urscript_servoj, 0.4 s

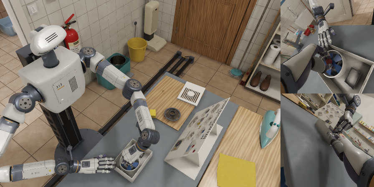R joints 32 66 -66 120 23 -15 35, 467 -156 -7, 30 30 -90, 64 64 43, 29, tips 55 104 74, 26 144 97, 4 153 102, -17 145 97, -40 123 85. L joints 76 4 -74 46 106 -85 -82, 589 -48 68, 0 0 -100, 51 86 0, 15, tips 16 -31 125, 24 -61 125, 6 -61 125, -10 -42 56, -22 -41 51. Torso joints 667. Base. Camera 922 -442 1156, -39 56 -74, 81 58 2
servoj([0.5546, 1.1513, -1.1606, 2.0909, 0.4049, -0.2634, 0.6162]) # right
rq_move(177) # right
set_thumb([0.055, 0.104, 0.074]) # right
set_index([0.026, 0.144, 0.097]) # right
set_middle([0.004, 0.153, 0.102]) # right
set_ring([-0.017, 0.145, 0.097]) # right
set_little([-0.040, 0.123, 0.085]) # right
servoj([1.3184, 0.0613, -1.2945, 0.8000, 1.8508, -1.4799, -1.4368]) # left
rq_move(215) # left
set_thumb([0.016, -0.031, 0.125]) # left
set_index([0.024, -0.061, 0.125]) # left
set_middle([0.006, -0.061, 0.125]) # left
set_ring([-0.010, -0.042, 0.056]) # left
set_little([-0.022, -0.041, 0.051]) # left
set_torso([0.667])
set_base([0.000, 0.000, 0.0000])

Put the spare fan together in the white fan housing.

servoj([0.6020, 1.1432, -1.2096, 2.0820, 0.4507, -0.2979, 0.5931]) # right
rq_move(216) # right
set_thumb([0.056, 0.104, 0.074]) # right
set_index([0.022, 0.140, 0.100]) # right
set_middle([0.003, 0.147, 0.109]) # right
set_ring([-0.012, 0.144, 0.098]) # right
set_little([-0.041, 0.124, 0.084]) # right
servoj([1.3362, -0.0008, -1.2937, 0.6830, 1.8564, -1.5637, -1.5777]) # left
rq_move(254) # left
set_thumb([0.015, -0.044, 0.121]) # left
set_index([0.023, -0.055, 0.123]) # left
set_middle([0.006, -0.054, 0.123]) # left
set_ring([-0.011, -0.043, 0.056]) # left
set_little([-0.022, -0.042, 0.051]) # left
